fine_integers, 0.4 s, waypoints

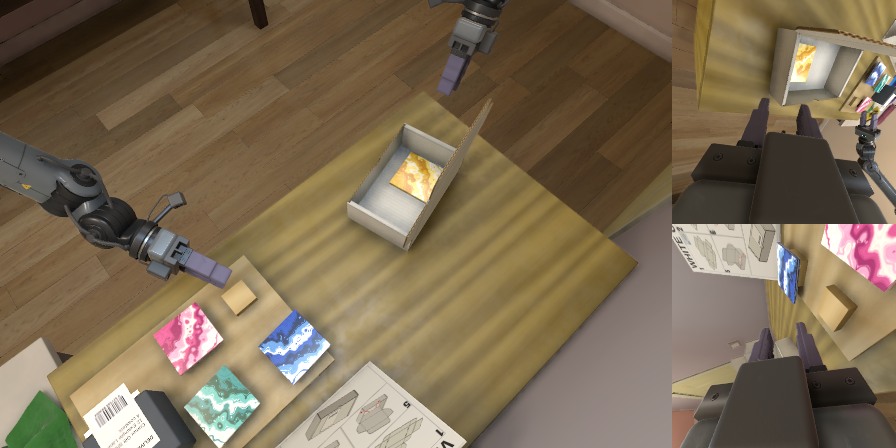R 217 -379 110, 92 16 -37, -35 -10 -93, 34. L 378 168 160, 0 -53 -85, -1 -85 53, 40. Base. Camera 525 -438 814, -25 33 -91, 84 53 -4
21661,-37931,11000,-16063,13010,-9265,3395,37800,16808,15966,25803,-108,-20,3984,0,0,0

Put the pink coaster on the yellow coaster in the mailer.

15002,-46835,8758,-12898,16449,-11904,3395,37813,16807,15959,25806,-106,-9,3984,-4,7,0
